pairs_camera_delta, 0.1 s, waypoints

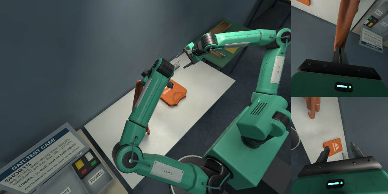R 227 -222 974, -47 27 84, -58 -82 -5, 70. L -18 -72 830, -45 21 87, -54 71 -45, 5. Base. Camera 2240, -4 -56 -82

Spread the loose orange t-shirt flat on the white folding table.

R: position x=+46 y=+4 z=+40 rotation rx=-9.7 ry=-1.3 rz=+6.4 | L: position x=+12 y=-16 z=-4 rotation rx=-0.2 ry=+0.6 rz=+0.1 grip=-5 | base forward=+0 left=-1 turn_left=-0.1
